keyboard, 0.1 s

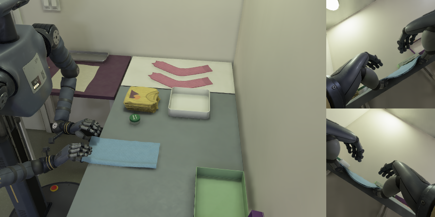R -326 1012 995, 92 36 15, 35 -93 9, 48, tips 15 15 124, 21 78 125, 4 78 125, -13 79 121, -28 80 109. L -313 1012 1108, 86 35 -36, -32 93 15, 47, tips 15 -15 124, 21 -77 125, 4 -78 125, -12 -79 122, -27 -79 109. Base. Camera 1042, 1 60 80, 100 -1 0

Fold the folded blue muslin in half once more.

R> f1 x8 thumb 0 1 0 index 0 -2 0 middle 0 -2 0 ring 0 -2 0 little 0 -1 0 L> f1 x8 thumb 0 -1 0 index 0 1 0 middle 0 2 0 ring 0 2 0 little 0 2 0
